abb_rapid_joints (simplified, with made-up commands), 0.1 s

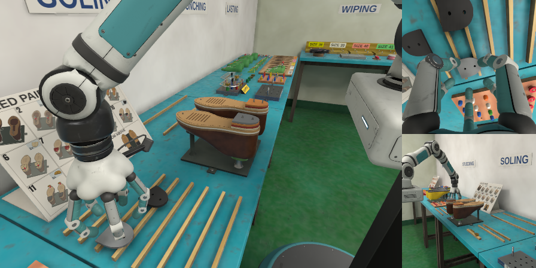R joints -36 53 79 0 48 -72, 571 373 868, 0 -1 -100, -31 95 -1, 65, tips 0 -40 147, 39 -13 147, 23 33 147, -24 33 147, -38 -12 147. Torso joints 719. Base. Camera 293 574 1209, 36 -80 -48, -92 -40 -1
MoveAbsJ [-36.1,53.1,79.4,-0.2,47.6,-71.8], v10, fine, tool0;
g_MoveTo 64.5;
Set_thumb [0.0,-40.4,146.5];
Set_index [38.6,-12.7,146.9];
Set_middle [23.4,32.6,146.7];
Set_ring [-23.8,32.5,146.8];
Set_little [-38.0,-12.0,146.9];
Set_torso [718.7];
Set_base [0.0,0.0,0.0];

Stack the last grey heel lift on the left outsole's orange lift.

MoveAbsJ [-36.1,53.5,79.0,-0.1,47.3,-71.8], v30, fine, tool0;
g_MoveTo 64.7;
Set_thumb [0.0,-40.5,146.5];
Set_index [38.7,-12.9,146.9];
Set_middle [23.5,32.7,146.7];
Set_ring [-24.0,32.5,146.7];
Set_little [-37.3,-12.4,147.0];
Set_base [0.1,-0.3,0.0];
